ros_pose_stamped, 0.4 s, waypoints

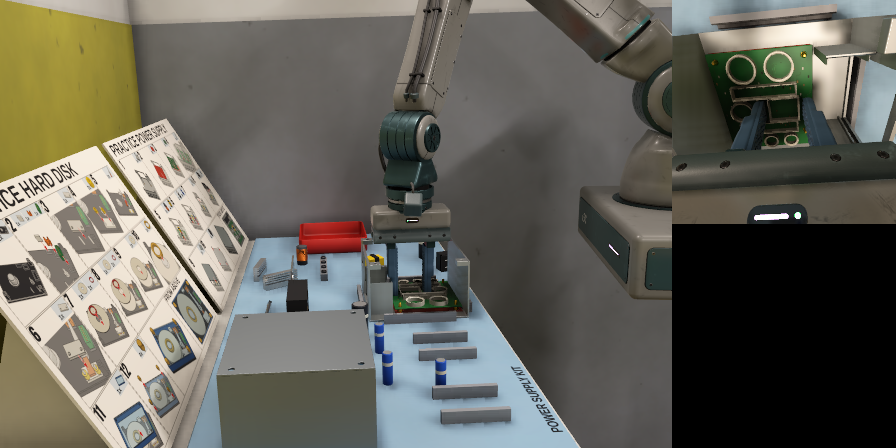R 460 137 36, 0 0 -100, 98 18 0, 38. Base. Camera 422 1097 369, 15 -96 -24, -99 -14 -3
pose: {position: {x: 0.4601, y: 0.1375, z: 0.0365}, orientation: {x: 0.641, y: 0.768, z: 0.001, w: 0.001}}
gripper: {position: 0.0380}
base: {forward: 0.0000, left: 0.0000, turn_left: 0.000}

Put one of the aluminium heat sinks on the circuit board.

pose: {position: {x: 0.4653, y: 0.1364, z: 0.0949}, orientation: {x: 0.656, y: 0.754, z: 0.003, w: 0.002}}
base: {forward: 0.0000, left: 0.0000, turn_left: -0.001}
